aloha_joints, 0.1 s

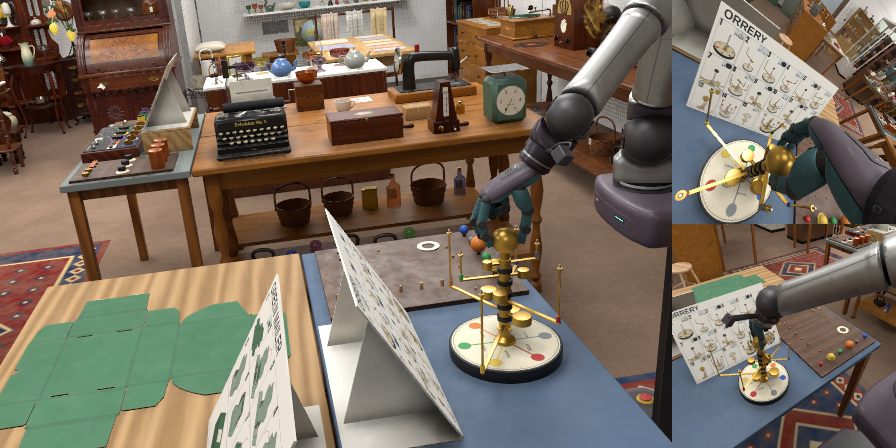R joints -72 23 -32 103 -27 38 73, 460 296 238, -2 2 -100, 98 -18 -2, 40, tips 15 18 124, 24 73 125, 5 73 125, -10 42 56, -22 41 51. Torso joints 668. Base. Camera 773 1422 736, -1 -93 -36, -99 5 -9
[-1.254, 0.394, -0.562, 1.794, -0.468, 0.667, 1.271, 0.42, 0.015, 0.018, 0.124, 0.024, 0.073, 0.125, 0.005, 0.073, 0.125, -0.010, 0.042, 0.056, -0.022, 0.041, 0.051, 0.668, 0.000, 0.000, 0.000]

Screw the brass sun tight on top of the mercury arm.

[-1.334, 0.589, -0.661, 1.567, -0.337, 1.102, 1.717, 0.27, 0.018, 0.046, 0.117, 0.022, 0.058, 0.122, 0.006, 0.059, 0.121, -0.010, 0.042, 0.056, -0.022, 0.041, 0.051, 0.668, 0.000, 0.000, 0.000]
